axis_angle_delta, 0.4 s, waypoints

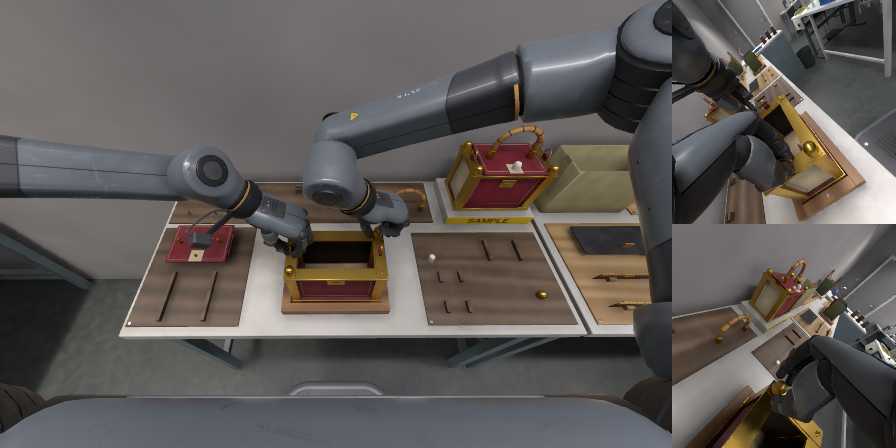R 440 -89 931, 0 0 -100, 23 -97 0, 22, tips 16 27 123, 25 66 124, 6 65 124, -14 42 57. L 393 88 927, 0 0 -100, 0 100 0, 0, tips 17 -38 122, 24 -53 124, 6 -53 124, -14 -43 56. Base. Head 0 55. Camera 121 0 1405, 57 0 -82, 0 -100 0

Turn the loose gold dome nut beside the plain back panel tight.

right position: 0.0 -0.1 0.9; rotation: 0.00 0.00 1.00 46.2; gripper: 2.4; thumb: 0.0 0.0 0.0; index: 0.0 0.0 0.0; middle: 0.0 0.2 0.0; ring: 0.0 -0.2 0.9
left position: 0.1 0.1 -0.5; rotation: 0.44 0.39 0.81 0.4; thumb: 0.9 -3.8 -2.2; index: -0.2 2.0 -1.0; middle: 0.0 1.9 -1.0; ring: 0.0 0.0 0.0
base: 0.0 0.0 0.0
head: 0.1 0.0
